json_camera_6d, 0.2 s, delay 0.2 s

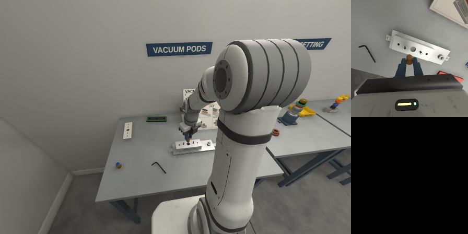R 74 115 705, -1 74 67, 85 -35 40, 18. Base. Camera 691, 0 -75 -67
{"arm": {"position": [0.074, 0.115, 0.705], "rotation": [-0.531, -0.570, 0.626, 0.847, -0.349, 0.401], "gripper": 0.018}, "base": [0.000, 0.000, 0.000]}

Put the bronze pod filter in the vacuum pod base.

{"arm": {"position": [0.095, 0.141, 0.675], "rotation": [-0.668, -0.497, 0.555, 0.744, -0.439, 0.503], "gripper": 0.000}, "base": [0.000, 0.000, 0.001]}
